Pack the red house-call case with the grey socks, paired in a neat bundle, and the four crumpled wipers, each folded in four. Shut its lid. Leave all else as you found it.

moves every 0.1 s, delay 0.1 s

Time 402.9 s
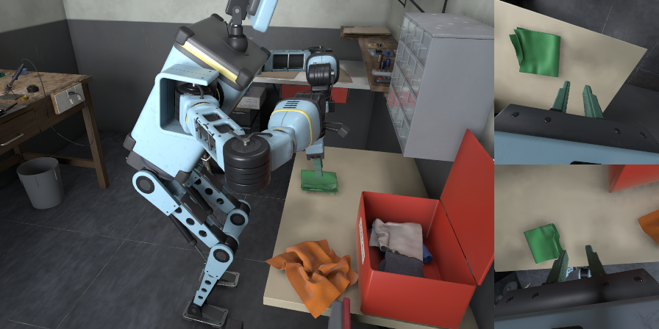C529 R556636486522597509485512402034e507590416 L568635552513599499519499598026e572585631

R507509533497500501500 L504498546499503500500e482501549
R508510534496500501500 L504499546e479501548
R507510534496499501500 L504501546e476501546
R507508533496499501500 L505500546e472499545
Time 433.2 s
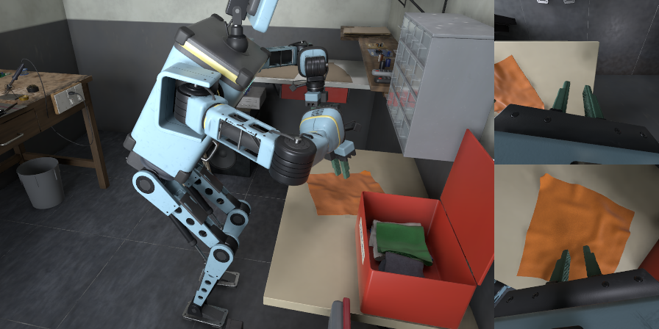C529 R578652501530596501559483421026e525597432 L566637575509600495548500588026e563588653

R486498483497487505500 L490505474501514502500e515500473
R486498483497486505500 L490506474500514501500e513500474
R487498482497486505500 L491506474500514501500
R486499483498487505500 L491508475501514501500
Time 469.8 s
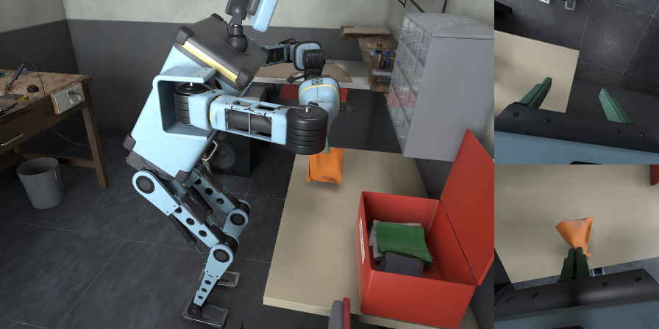C529 R566636515520598496478500402003e535584443 L565633595505600499522500597090e549587671

hold
hold
hold
hold
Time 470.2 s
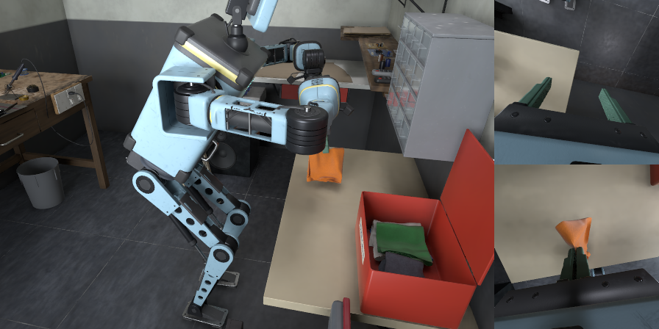C529 R566636515520598496478500402003e535584443 L565633595505600499522500597090e549587671

hold
hold
hold
hold
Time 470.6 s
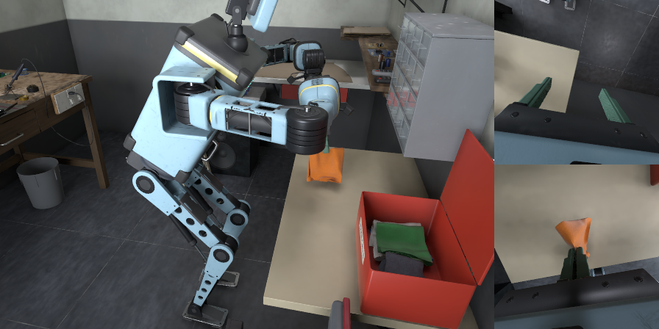C529 R566636515520598496478500402003e535584443 L565634595505600499522500597090e549587671

hold
hold
hold
hold
hold
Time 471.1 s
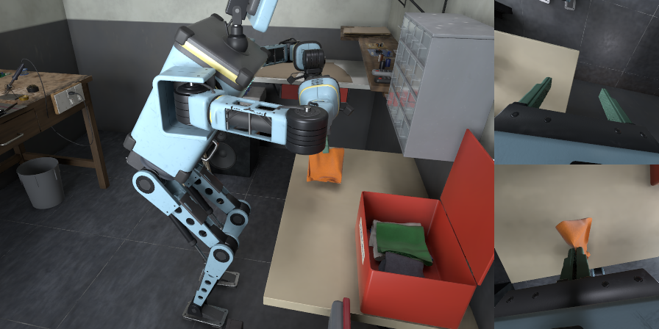C529 R566636515520598496478500402003e535584443 L565634595505600499522500597090e549587671

hold
hold
R500493494
R500486488501500499500
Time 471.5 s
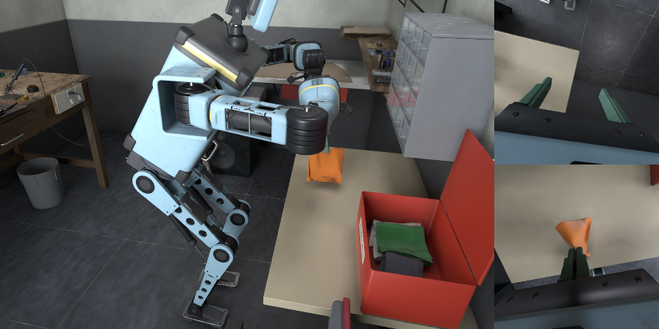C529 R566635514520598496478500402003e535584443 L565634595505600499522500597090e549587671

R500479482
R500474478501500499500
R500471476
R500472476501499499500
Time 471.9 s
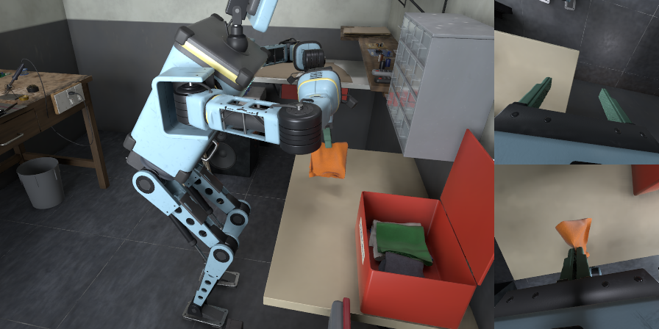C529 R566624505521598497478502402003e529579435 L565634595505600499522500597090e549587671

R500473475
R501474474501500499500
R501479470
R500484466e477494479
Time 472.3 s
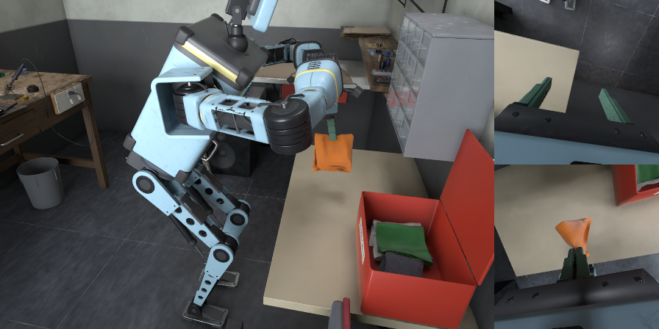C529 R566613494523597499479504402003e521575427 L565634595505600499522500597090e549587671

R500488465e475494480
R501488465e475497480
R501487465500500499500
R500487464
